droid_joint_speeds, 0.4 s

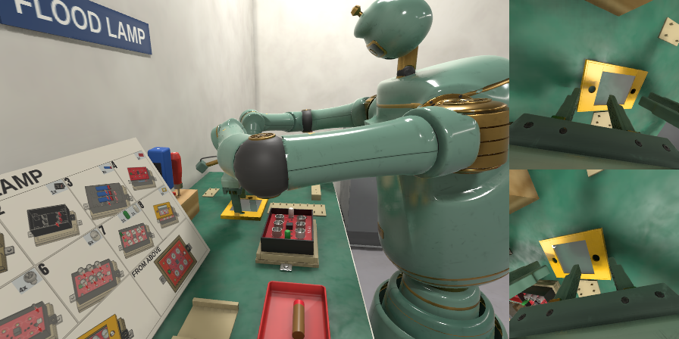R joints 92 45 -77 103 -116 95 -152, 538 -150 834, 0 34 -94, -2 -94 -34, 50. L joints 101 22 -88 93 116 -84 93, 541 -7 832, 0 -35 -94, -3 -94 35, 50. Torso joints 181. Base. Camera 364 729 1137, 17 -95 -27, -99 -17 -3

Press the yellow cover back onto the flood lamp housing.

[-0.08, -0.01, -0.02, -0.01, -0.04, -0.09, 0.02, 0.54, -0.08, -0.02, -0.02, -0.04, -0.06, 0.05, -0.03, 0.55, 0.000, 0.000, 0.000, 0.000]
